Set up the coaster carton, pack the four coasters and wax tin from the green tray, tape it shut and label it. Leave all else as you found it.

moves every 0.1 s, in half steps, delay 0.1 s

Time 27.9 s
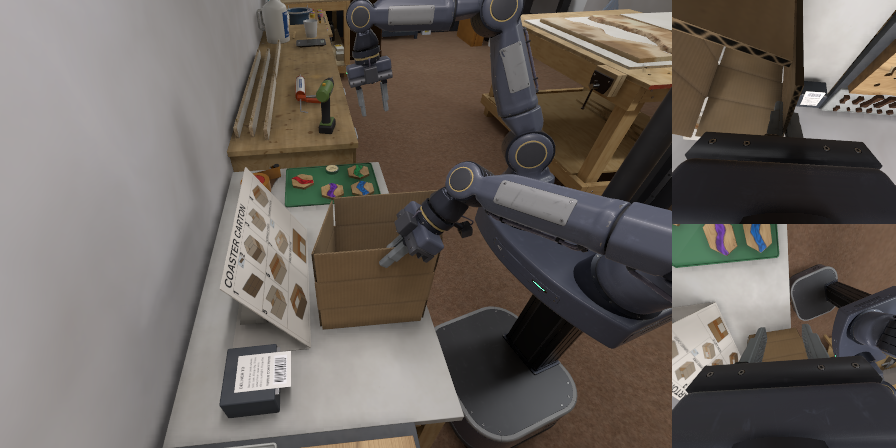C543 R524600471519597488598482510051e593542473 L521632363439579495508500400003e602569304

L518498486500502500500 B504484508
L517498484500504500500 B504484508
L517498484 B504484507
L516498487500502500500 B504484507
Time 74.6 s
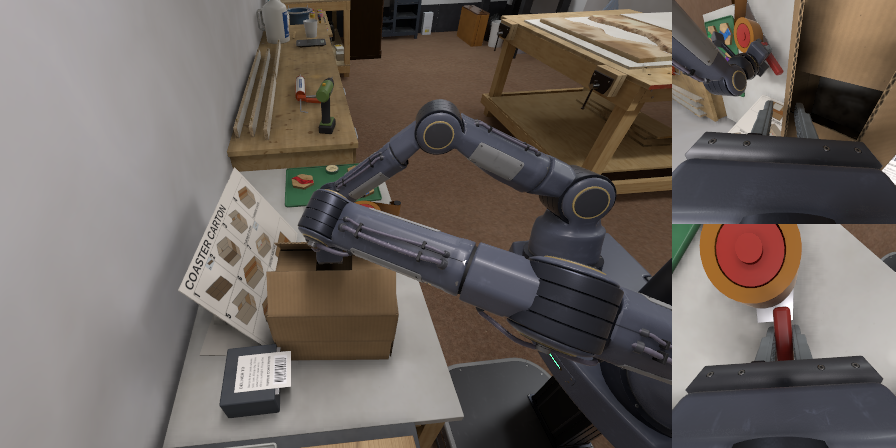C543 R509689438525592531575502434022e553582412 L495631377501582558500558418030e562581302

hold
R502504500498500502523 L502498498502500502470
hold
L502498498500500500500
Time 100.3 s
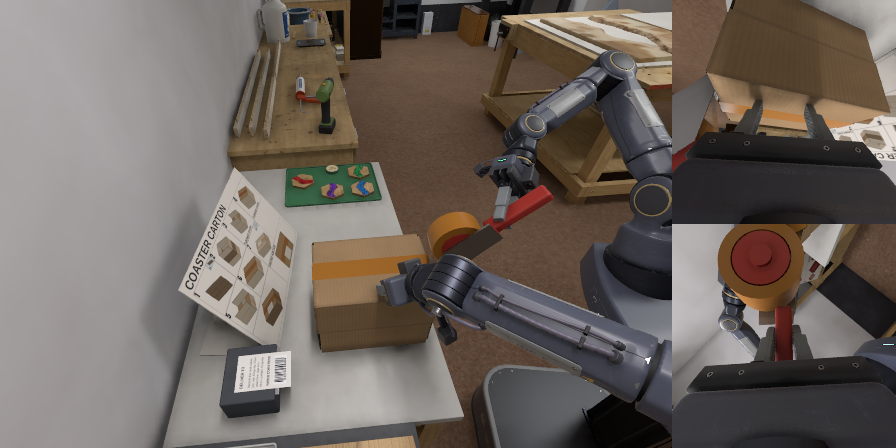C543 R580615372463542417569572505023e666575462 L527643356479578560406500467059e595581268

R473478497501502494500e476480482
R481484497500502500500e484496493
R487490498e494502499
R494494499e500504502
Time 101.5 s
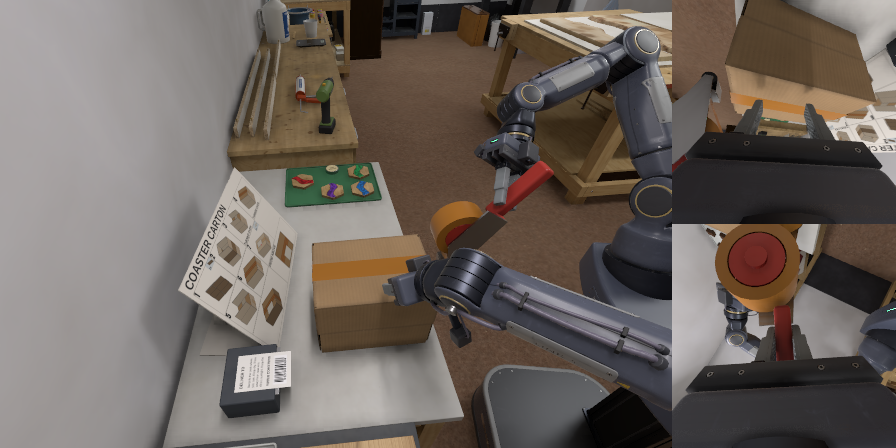C543 R578602372474552418585552506022e664560451 L531633349480579558405500467060e600574262

R462420495500500480500 L531458435
R475446497500500488500 L522472457
R488474500 L512486479
R498488500498500500500
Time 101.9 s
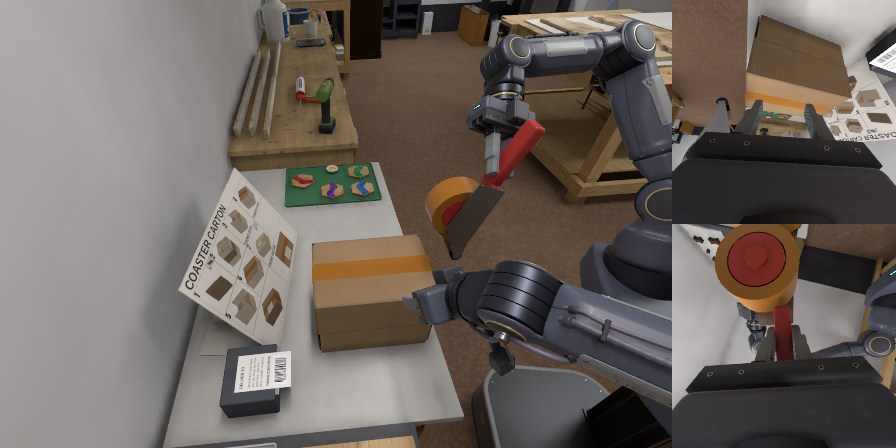C543 R570585371485557419593535507022e653557444 L537624335480579558405500467060e610567252

R502496500
hold
hold
hold
hold
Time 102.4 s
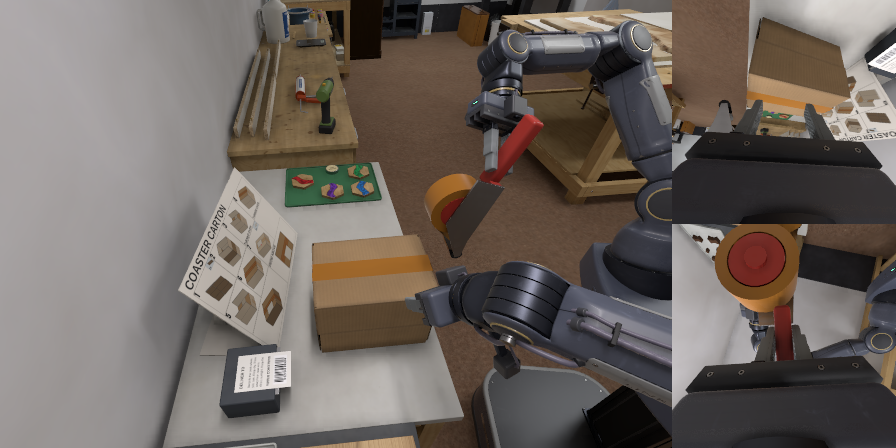C543 R569584371485557419594534507022e652557444 L537623334480579558405500468060e610567252

L504500501
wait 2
L502498498
hold
B502498500
B509492500
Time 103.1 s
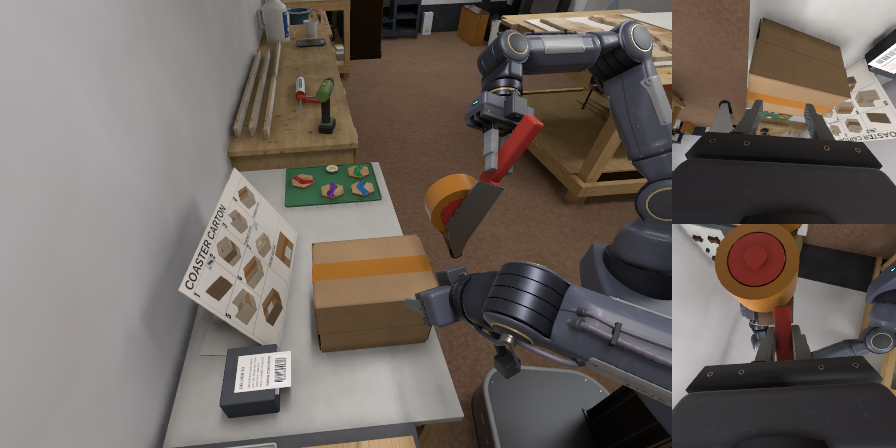C543 R569584371485557419594535507022e652557444 L537623334480579558405500468060e610567252

B519484501
B529476501
B537470501
B543465502
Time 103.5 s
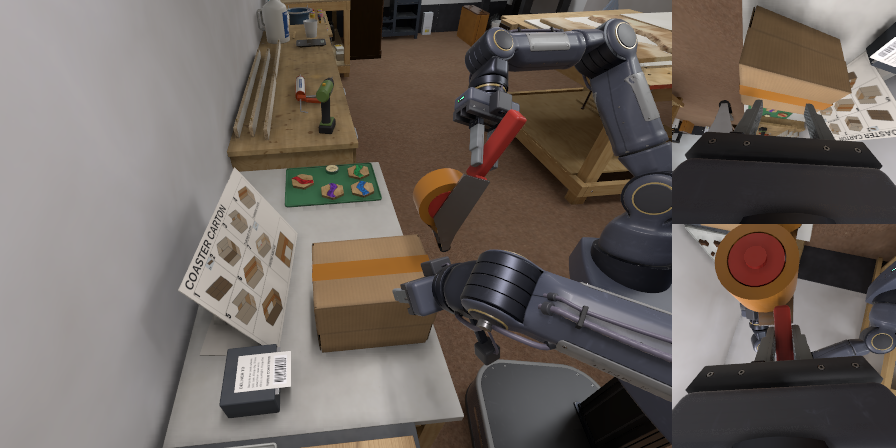C543 R563584377485557419594535507022e645557451 L530623341480579558405500467060e603567259

B546462502
B547461502
B547461502
B543464502
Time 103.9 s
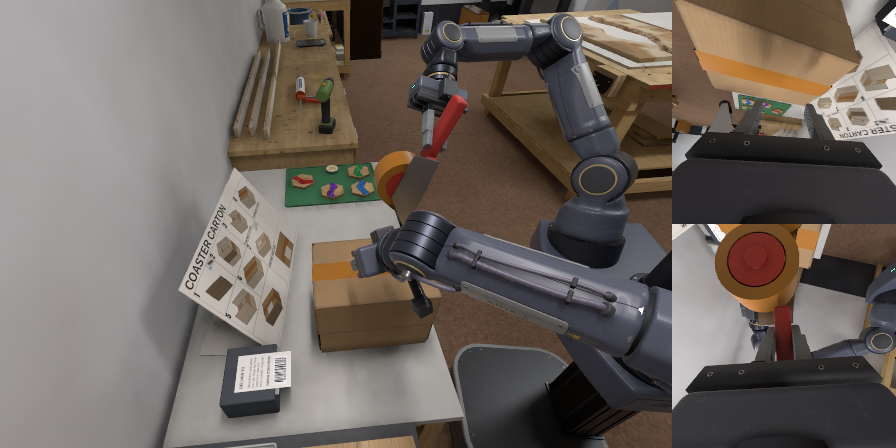C543 R544584395486557419594535508022e626557469 L512623359480579558406500467060e586567277

B539468501
B532474501
B523481501
B512490500
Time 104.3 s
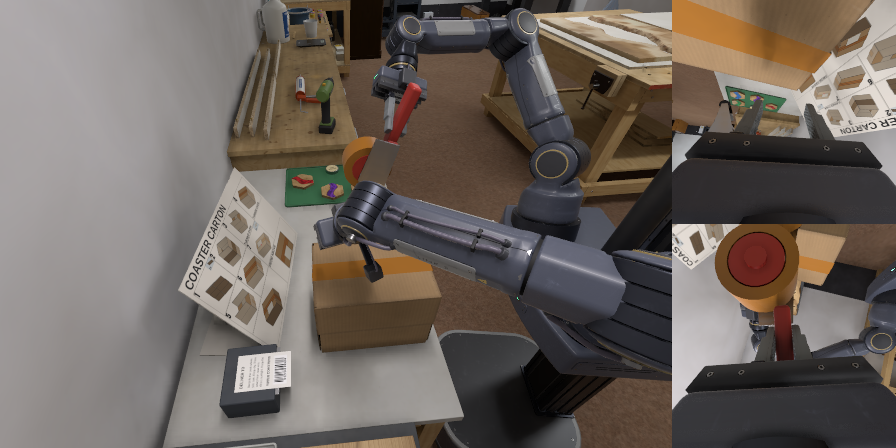C543 R528584411486557419594534508022e610557484 L496623374479579558406500466060e571567292

hold
hold
hold
hold
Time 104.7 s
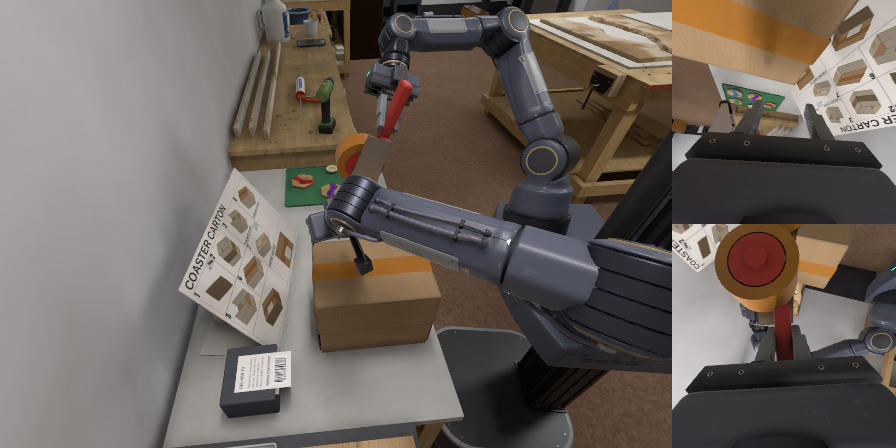C543 R526584413486557419593535508022e608557487 L494623376479579558406500466060e568567294

hold
hold
hold
R505500505511504494500
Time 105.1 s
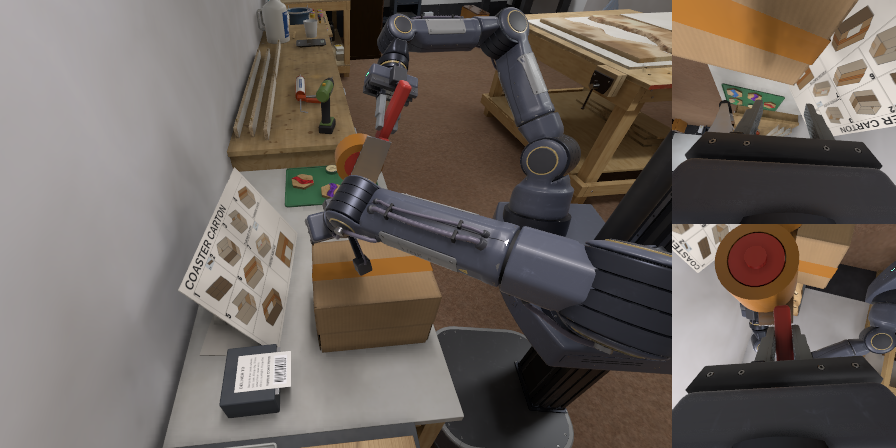C543 R525584413486557419594534508022e607557487 L493623376479579558406500466060e568567295

R508502513524510487500
R512504522541516478500
R518508531553522468500
R519508535560524464500
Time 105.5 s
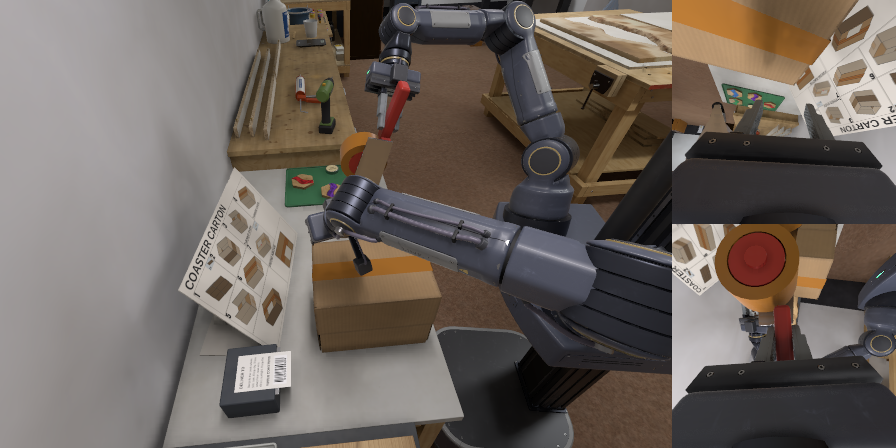C543 R527585416488572432597522507022e607552481 L494623376479579558406500466060e568567295

R520510539564526463500
R522518541565526467500
R524530542565528469500
R525548544566528473500
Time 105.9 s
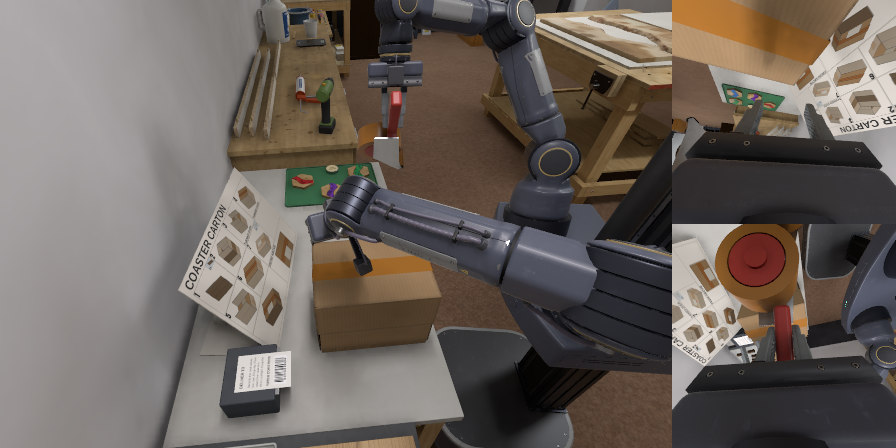C543 R531588424503597474599494491022e600548470 L493623376479579558406500466060e568567295

R525566548569528477500
R523584548568526483500
R519600545565524488500e448522473
R509612539557520491500
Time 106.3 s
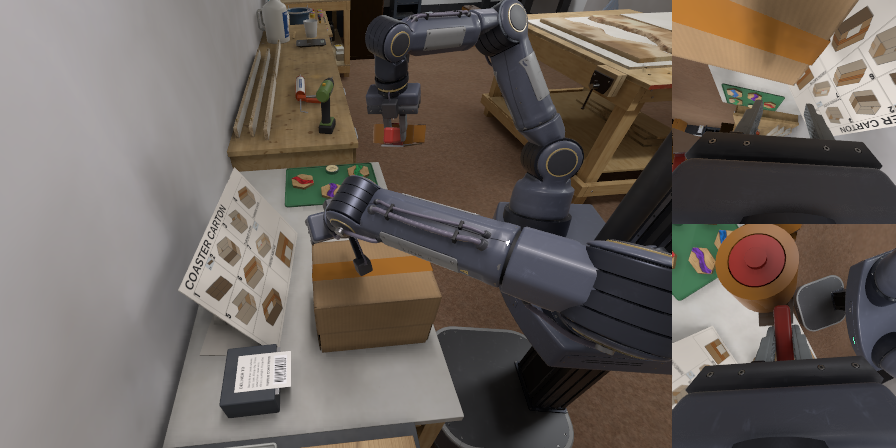C543 R535603434520596521593489464022e592549462 L493623376479579558406500466060e568567295

R497614529546516493500e438534461
R485610517532510496500e437538459
R475612509522506498500
R464612503
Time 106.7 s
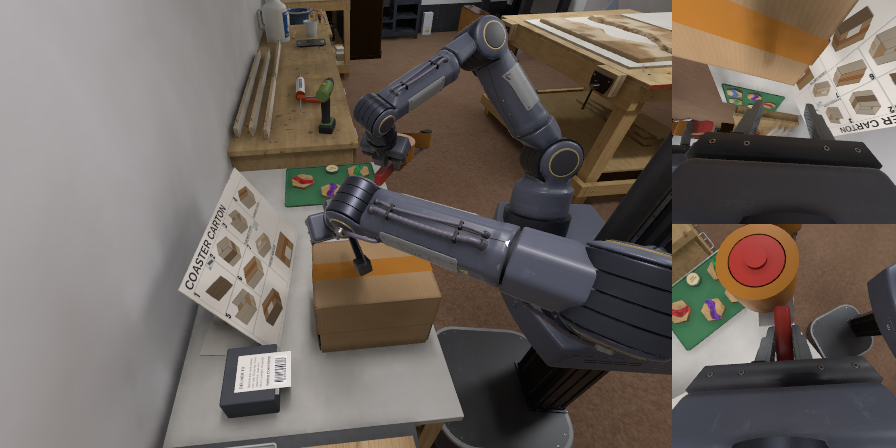C543 R534628441529583548587498451022e579556455 L493623376479579558406500466060e568567295

R457610500504502499500
R455608498
R455610496
R455606496
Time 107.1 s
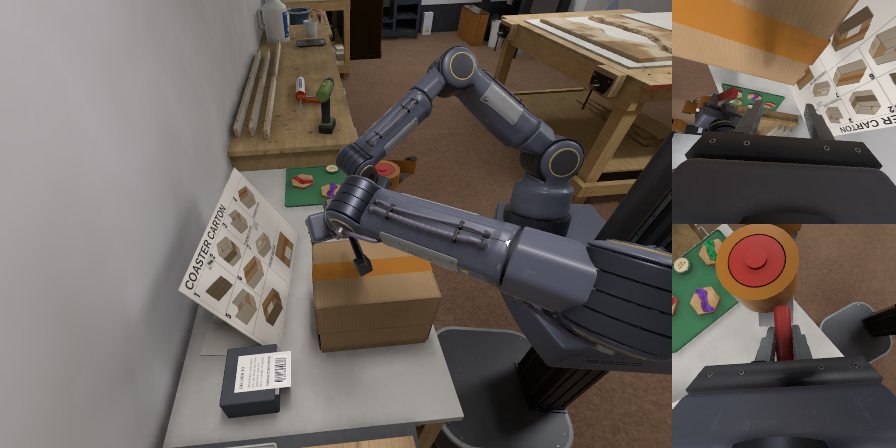C543 R525653441530580551586500449022e565570450 L493623376479579558406500466060e568567295

R457602498e450592473
R469576498e463576478
R479552498
R490522500
